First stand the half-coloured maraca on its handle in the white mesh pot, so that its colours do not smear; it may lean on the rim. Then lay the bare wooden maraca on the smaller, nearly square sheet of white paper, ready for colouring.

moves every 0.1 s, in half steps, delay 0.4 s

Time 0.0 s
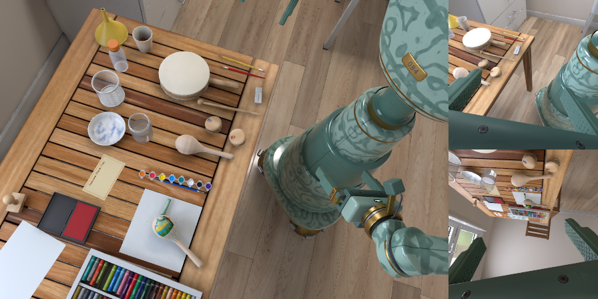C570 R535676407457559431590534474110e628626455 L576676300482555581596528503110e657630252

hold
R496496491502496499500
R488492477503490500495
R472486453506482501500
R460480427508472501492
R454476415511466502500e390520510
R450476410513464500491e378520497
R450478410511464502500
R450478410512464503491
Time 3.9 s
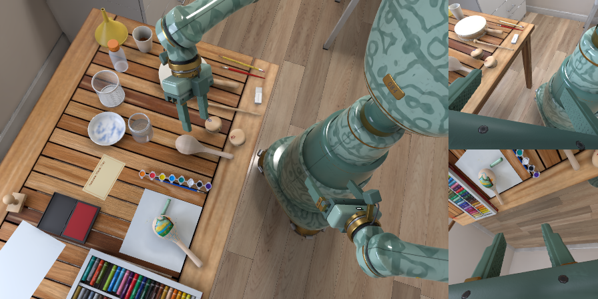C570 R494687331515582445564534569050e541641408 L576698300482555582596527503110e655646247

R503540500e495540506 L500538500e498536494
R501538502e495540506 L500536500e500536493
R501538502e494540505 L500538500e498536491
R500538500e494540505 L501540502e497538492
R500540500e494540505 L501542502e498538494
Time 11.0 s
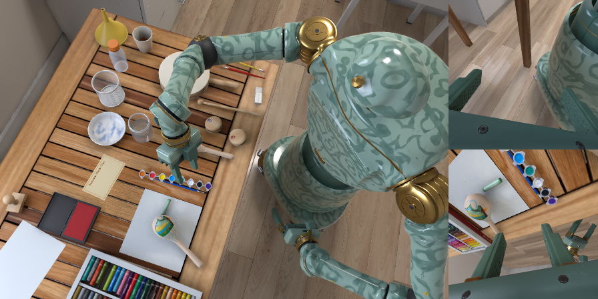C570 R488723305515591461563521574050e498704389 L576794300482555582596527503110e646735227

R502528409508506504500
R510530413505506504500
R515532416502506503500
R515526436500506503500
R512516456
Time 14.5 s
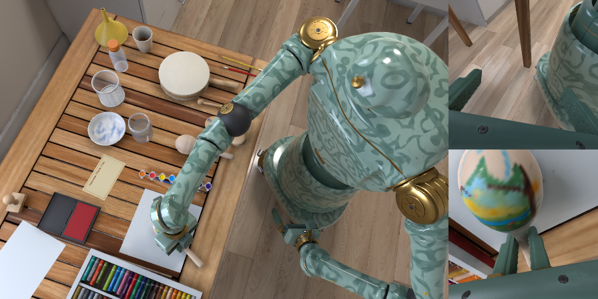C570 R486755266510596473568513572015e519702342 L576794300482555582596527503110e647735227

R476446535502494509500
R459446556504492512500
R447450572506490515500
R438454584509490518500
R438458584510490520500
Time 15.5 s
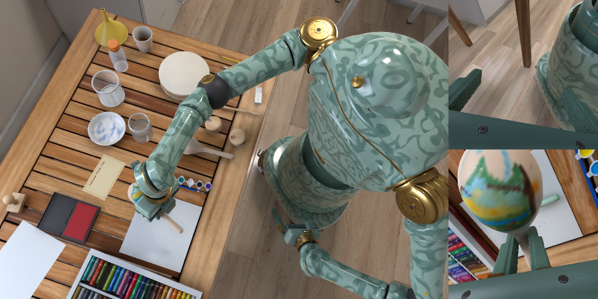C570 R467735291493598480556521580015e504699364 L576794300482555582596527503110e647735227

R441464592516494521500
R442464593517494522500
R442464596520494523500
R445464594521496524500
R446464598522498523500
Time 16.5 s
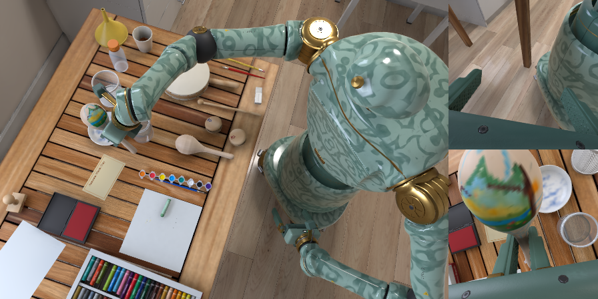C570 R436716341454589508540512591015e497692395 L576794300482555582596527503110e647735227

R480482550515500514500
R491490524
hold
hold
hold
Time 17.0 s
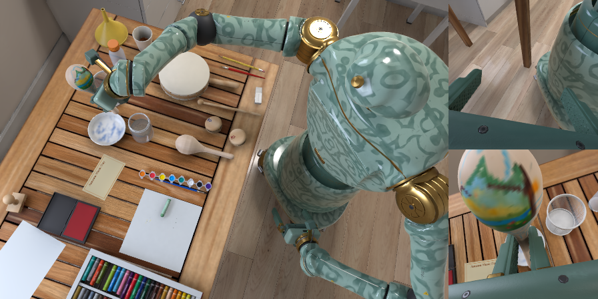C570 R426709363439576524537501593015e497691406 L576794300482555582596527503110e647735227

R495500516
R486500535
R478502557
R474502569501502502500
R472502576
R474504575
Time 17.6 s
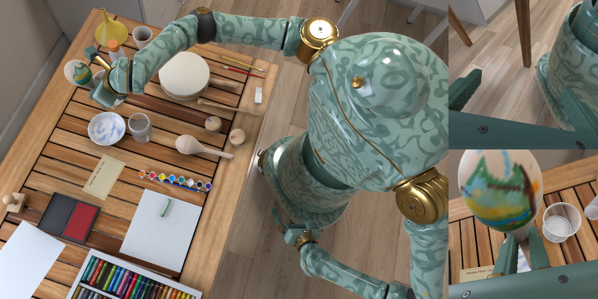C570 R425708366439575524537500593015e498691409 L576794300482555582596527503110e646735227

R478512564
R484526549
R497546530
R507562512
R513570500
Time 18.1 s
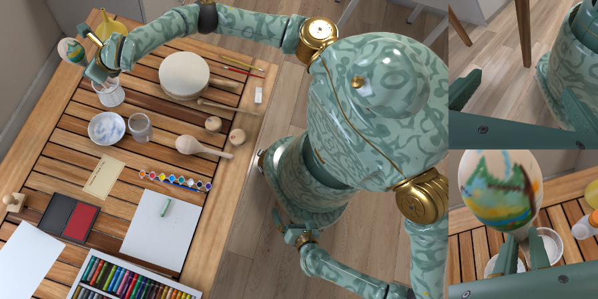C570 R418710385439575525538500592015e500693419 L576794300482555582596527503110e647735227

R515572496
R512566496
R510556497
R506544498
R504534499
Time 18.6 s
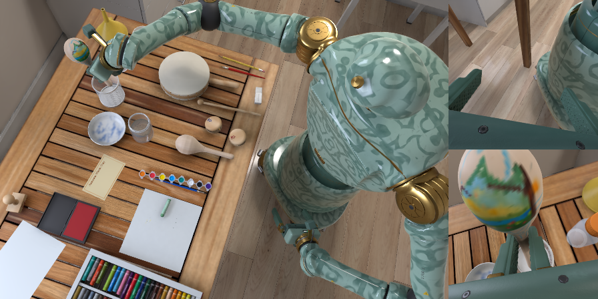C570 R418725390439575525538500592015e503700424 L576794300482555582596527503110e647735227

R503524500e502502503
R503514500
R500504500
hold
hold
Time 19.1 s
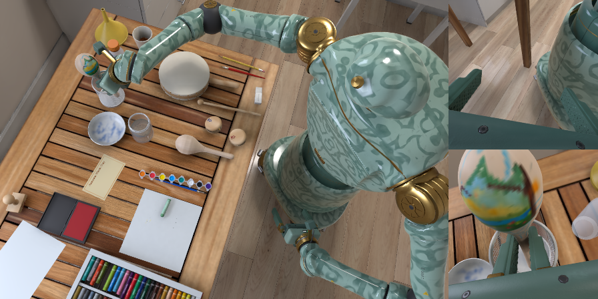C570 R419738389439575525538500592015e504704426 L576794300482555582596527503110e646735227

hold
hold
hold
hold
hold
hold
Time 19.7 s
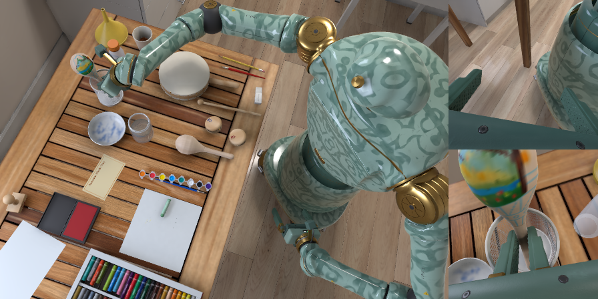C570 R419739389439575525538500592014e504704426 L576794300482555582596527503110e647735227

hold
R503498500500500500510
R501500502500500500508
hold
hold
R502498499
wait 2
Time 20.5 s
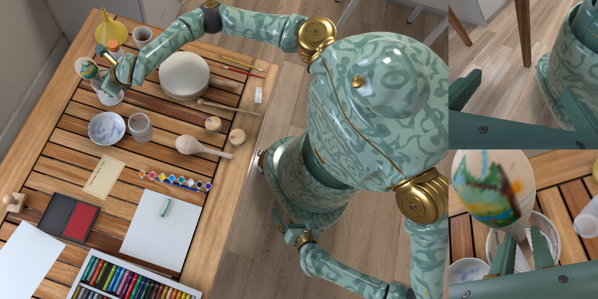C570 R419739389439575525538500592022e504704426 L576794300482555582596527503110e647735227

R503496500
R506490498
R514482495
R529466488
R545450484
R561444474496500498500
R573452468494500495509
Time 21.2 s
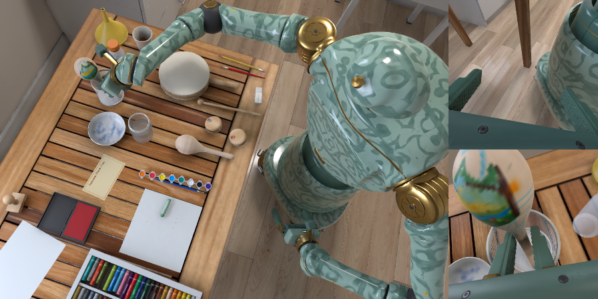C570 R420738389439575525538500592022e504703426 L576794300482555582596527503110e646735228

R586468461490498490500
R598482454486498488510
R603492450485496486500
R606500448486496485509
R605508446486494485500
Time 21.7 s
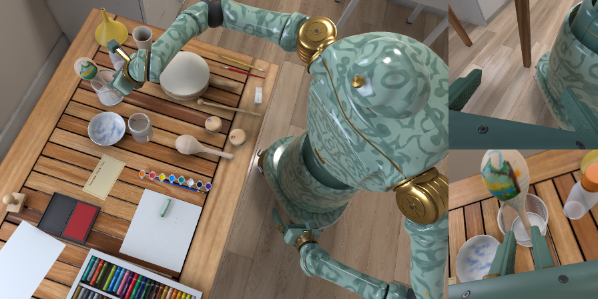C570 R435726382440577522537502593031e506699430 L576794300482555582596527503110e646735228

R604512445486494485500
R604516445488494484500
R602520443489492486500
R602524443491490484500
R602526443491490484500
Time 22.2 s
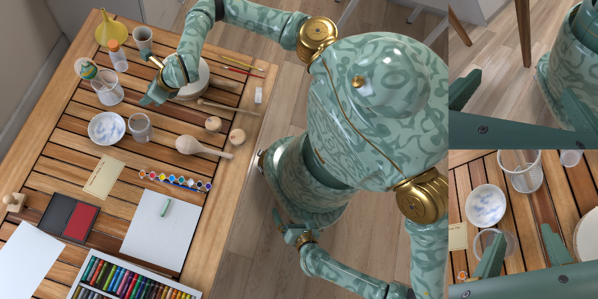C570 R463726368448585509533511594049e506697431 L576794300482555582596527503110e646735228

R601528444494490485500
R601530444495488486500
R598528444496488485500
R596526448498488484500e479468436
R576520461499488488500e486446445
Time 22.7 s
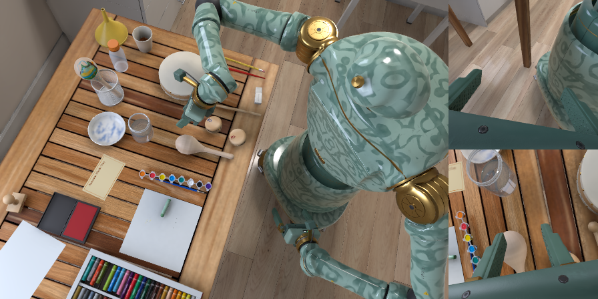C570 R489732353459591497528515595049e502696423 L576794300482555582596527503110e646735228

R551512474500492493500e493450460
R528506487e497474480
R509502496499498496500e499492496
Re500500503
hold
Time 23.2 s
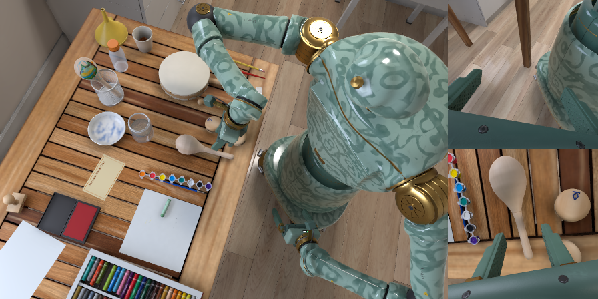C570 R512739340469595492519514597049e498688408 L576794300482555582596527503110e646735227

R500500500500500500497
R491510502
R478524501500500500493
R468538501
R464544499500500500494
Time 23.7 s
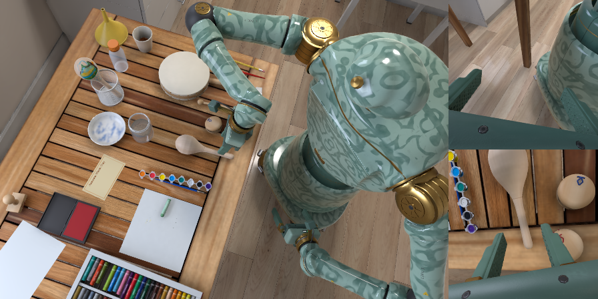C570 R514739339471595491518514597047e497687408 L576794300482555582596527503110e647735227

R467544500
R477538500500500500497
R486530501
R490520500
R494510499
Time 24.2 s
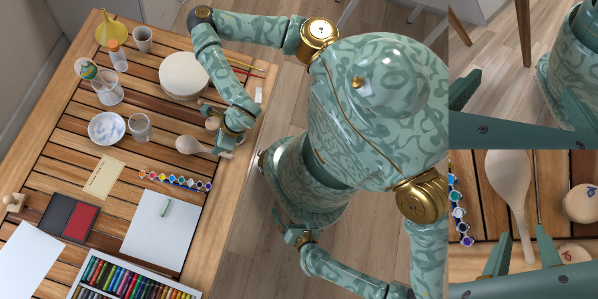C570 R507748339472596492518514597033e498696411 L576794300482555582596527503110e647735227

hold
hold
R501498502500500500470
hold
hold
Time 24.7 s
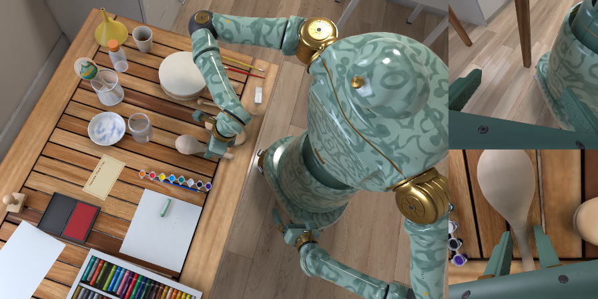C570 R503754339472596492518514597030e499699412 L576794300482555582596527503110e647735227

hold
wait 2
R502486499
R499472496500498500500
R491458484498494501500
R479450468497488502500
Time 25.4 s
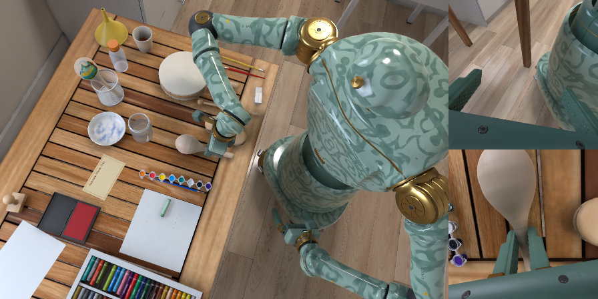C570 R504754339472596492518514597015e499699412 L576794300482555582596527503110e647735227

R466450445496478501500
R458460427494472502500
R452470416494468502500
R451478412497466502500e497520440
R456486411500466503500
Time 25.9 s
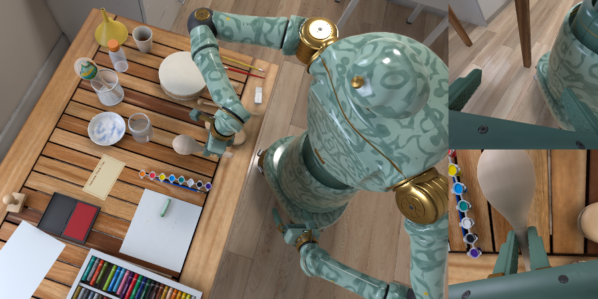C570 R500745334472595489511515598015e498694409 L576794300482555582596527503110e647735227

R456494408500466503500
R459500408501466502500
R463506410503466500500
R470510413506466501500
R474516419507466500500
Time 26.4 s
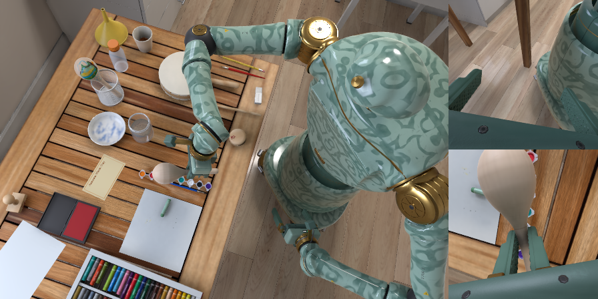C570 R488739311477595479482517597015e497697391 L576794300482555582596527503110e646735227

R482520429507466500500
R489526438509468498500
R495534454507476500500
R497538470504484499500
R499538486503490500500
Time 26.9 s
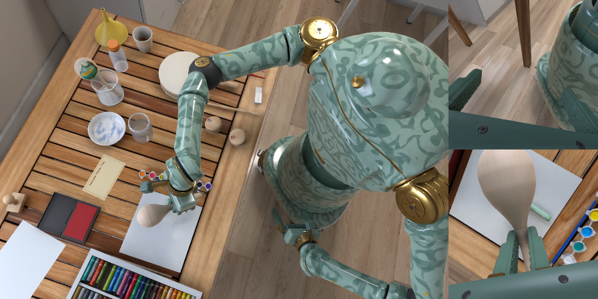C570 R479742288486597478452512587015e503700367 L576794300482555582596527503110e646735227

R501534494
R500526500
R501518502
hold
hold
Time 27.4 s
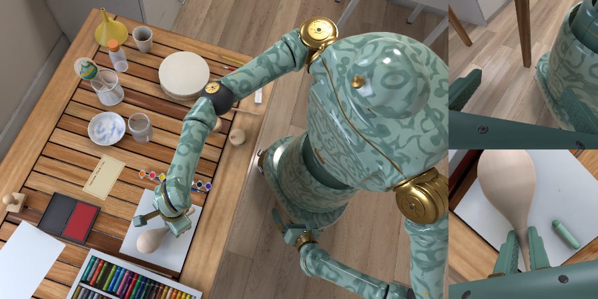C570 R477751279491598482438509578015e509702356 L576794300482555582596527503110e646735227

hold
hold
R500500500500500500519
hold
hold
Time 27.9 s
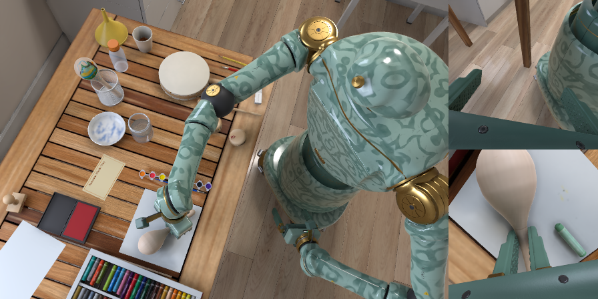C570 R478754279490598481438509578015e509704356 L576794300482555582596527503110e647735227

hold
R501496502500500500505
R502488503
R502474506500500500512
R507452512
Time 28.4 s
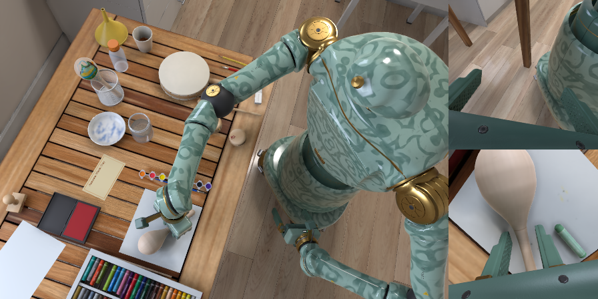C570 R477754278490598481438509578034e509704356 L576794300482555582596527503110e646735227

R513436518500502500512
R522426529
R529418536502500499512
R536414541
R537416542502500499505
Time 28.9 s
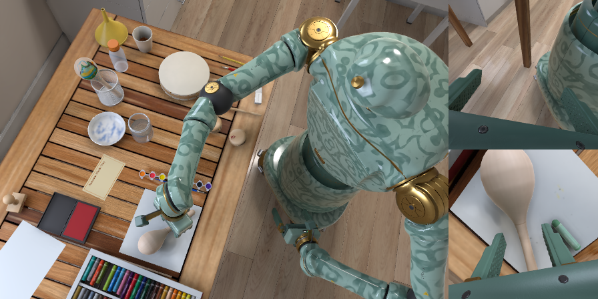C570 R478747280490598481438509578063e506700360 L576794300482555582596527503110e647735227

R529434536
R521456524
R511480512
hold
hold
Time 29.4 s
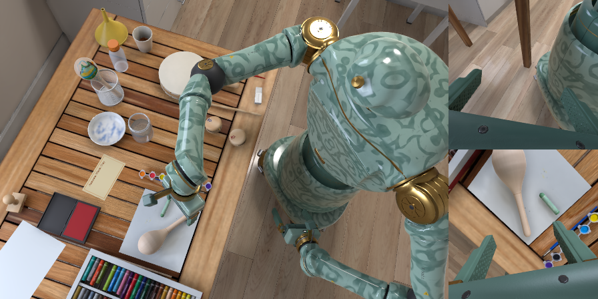C570 R487726290490598481438509578080e501690370 L576794300482555582596527503110e647735227

hold
hold
hold
hold
hold
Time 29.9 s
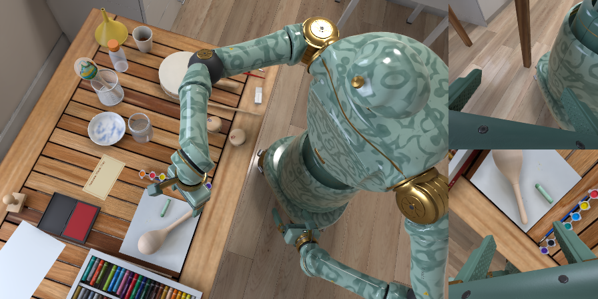C570 R489722292490598482438509578080e500688371 L576794300482555582596527503110e646735227

hold
hold
hold
hold
hold
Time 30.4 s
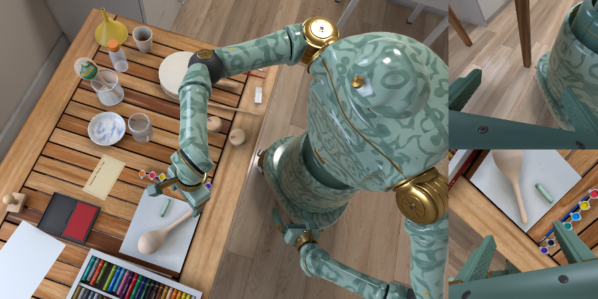C570 R489722292490598482438509578080e500688371 L576794300482555582596527503110e646735227

done
